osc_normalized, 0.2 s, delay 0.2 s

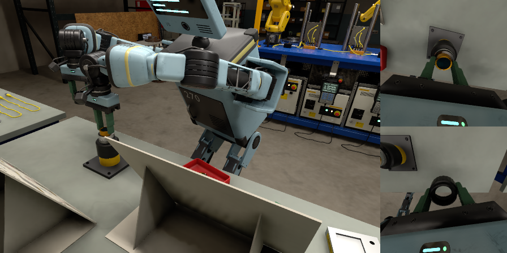R 536 -209 187, 0 0 -100, 47 -88 0, 58. L 551 -8 143, 0 0 -100, 25 -97 0, 39. Base. Camera 861 711 526, -62 -64 -45, -73 69 3

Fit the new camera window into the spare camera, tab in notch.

[0.000, 0.000, 0.000, 0.000, 0.000, 0.000, 0.12, 0.004, -0.009, -0.002, 0.000, 0.000, 0.000, 0.47, 0.000, 0.000, 0.000]
